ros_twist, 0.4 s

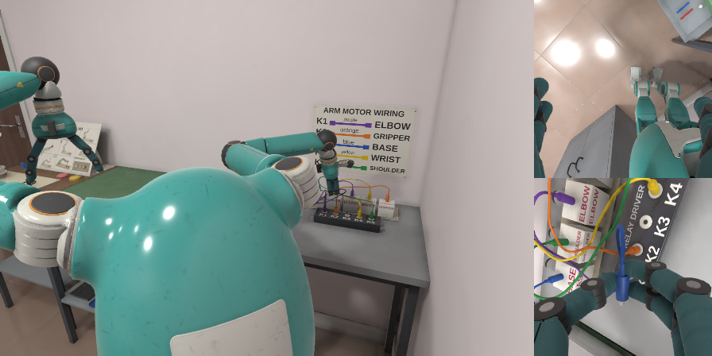R 369 -590 970, 23 -37 -90, -83 40 -38, 5, tips 0 -13 145, 12 9 146, -12 10 147. L 366 244 1180, 0 0 -100, 0 -100 0, 126, tips 0 75 145, 12 -74 147, -12 -74 147. Base. Camera -541 104 1453, 85 -39 -36, -42 -91 -1

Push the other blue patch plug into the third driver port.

right_twist: {linear: {x: 0.002, y: -0.046, z: 0.075}, angular: {x: -0.53, y: -0.12, z: 0.47}}
right_gripper: {position: 0.000}
right_thumb: {thumb_x: 0.000, thumb_y: 0.000, thumb_z: 0.000}
right_index: {index_x: 0.000, index_y: 0.000, index_z: 0.000}
right_middle: {middle_x: 0.000, middle_y: 0.000, middle_z: 0.000}
left_twist: {linear: {x: 0.000, y: 0.000, z: 0.000}, angular: {x: 0.00, y: 0.00, z: 0.00}}
left_gripper: {position: 0.126}
left_thumb: {thumb_x: 0.000, thumb_y: 0.000, thumb_z: 0.000}
left_index: {index_x: 0.000, index_y: 0.000, index_z: 0.000}
left_middle: {middle_x: 0.000, middle_y: 0.000, middle_z: 0.000}
cmd_vel: {linear: {x: 0.000, y: 0.000}, angular: {z: 0.000}}
